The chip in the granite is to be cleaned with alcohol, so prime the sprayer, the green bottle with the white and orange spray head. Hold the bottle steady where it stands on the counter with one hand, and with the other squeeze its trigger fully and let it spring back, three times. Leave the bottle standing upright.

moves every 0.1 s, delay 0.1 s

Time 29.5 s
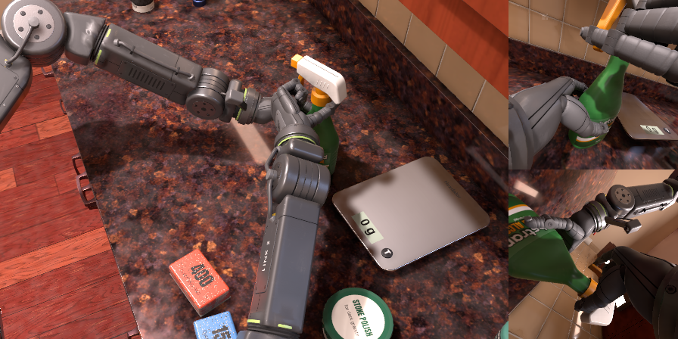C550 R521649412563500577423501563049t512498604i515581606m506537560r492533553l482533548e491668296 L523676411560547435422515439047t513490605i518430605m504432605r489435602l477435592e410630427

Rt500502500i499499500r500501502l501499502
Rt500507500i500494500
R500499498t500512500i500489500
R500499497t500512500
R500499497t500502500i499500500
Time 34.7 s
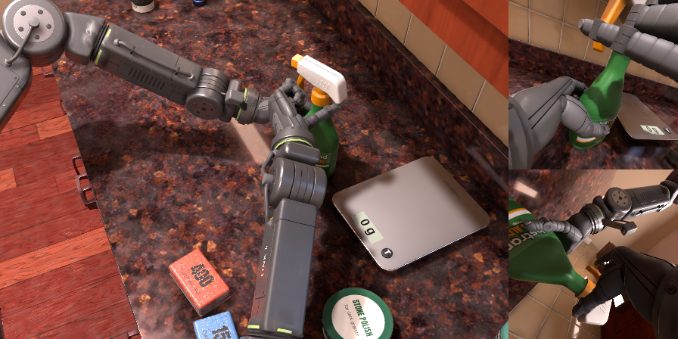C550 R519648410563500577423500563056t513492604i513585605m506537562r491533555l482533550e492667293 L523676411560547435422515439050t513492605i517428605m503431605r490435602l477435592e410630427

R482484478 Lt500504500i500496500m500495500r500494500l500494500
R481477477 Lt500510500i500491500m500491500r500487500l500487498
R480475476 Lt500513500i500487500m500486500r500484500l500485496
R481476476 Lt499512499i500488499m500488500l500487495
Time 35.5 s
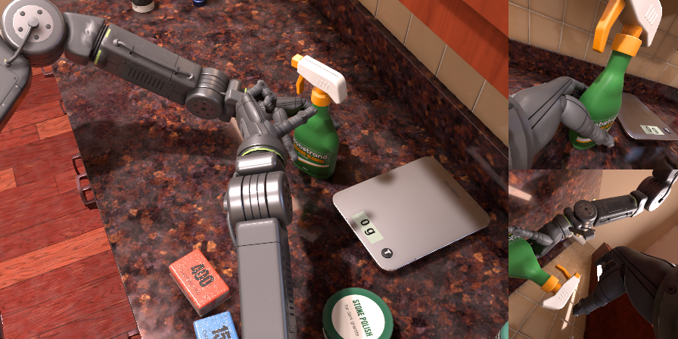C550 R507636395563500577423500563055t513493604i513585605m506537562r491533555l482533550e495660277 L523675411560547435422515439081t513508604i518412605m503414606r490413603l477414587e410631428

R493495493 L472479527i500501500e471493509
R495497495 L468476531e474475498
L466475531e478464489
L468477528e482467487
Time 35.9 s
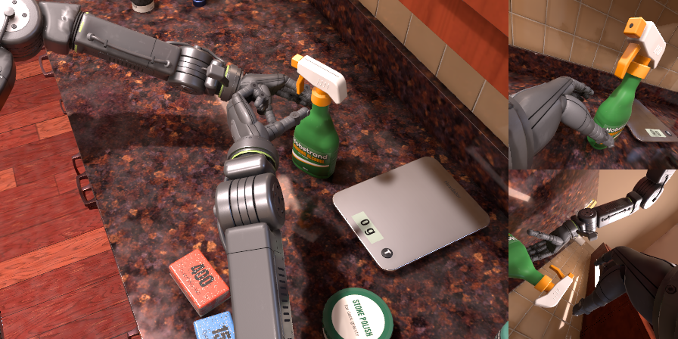C550 R505634392563500577423500563055t513493604i513585605m506537562r491533555l482533550e495659275 L514668421561547436423516438081t513508604i518414605m503413606r490413603l477414587e399629431

L474480524e485477490
L482487516
L491493508
hold
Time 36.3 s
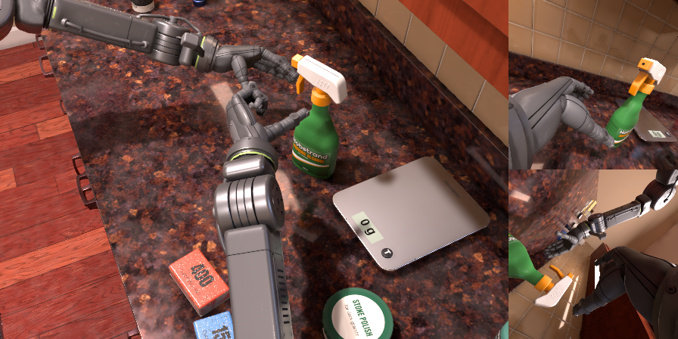C550 R505634392563500577423500563055t513493604i513585605m506537562r491533555l482533550e495660275 L505661430561547435423515439081t513508604i518414605m503413606r490413603l477414587e392620428

hold
hold
hold
hold
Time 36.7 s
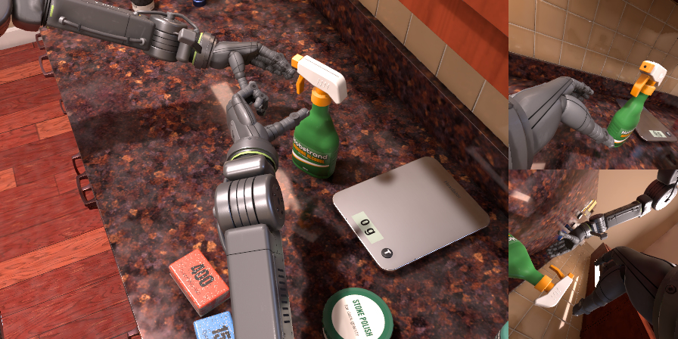C550 R505634392563500577423500563055t513493604i513585605m506537562r491533555l482533550e495660275 L504661431560547435423515439081t513508604i518414605m503413606r490413603l477414587e392619428

hold
hold
hold
hold
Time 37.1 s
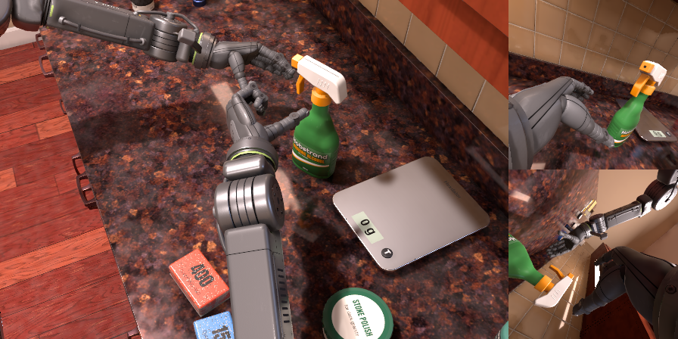C550 R505634392563500577423500563055t513493604i513585605m506537562r491533555l482533550e495660275 L504661431560547435423515439081t513508604i518414605m503413606r490413603l477414587e392619428

hold
hold
hold
hold
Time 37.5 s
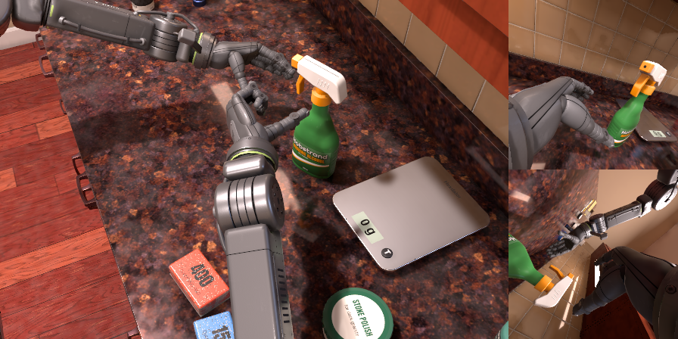C550 R505634392563500577423500563055t513493604i513585605m506537562r491533555l482533550e495660275 L504661431560547435423515439081t513508604i518414605m503413606r490413603l477414587e392619428

done
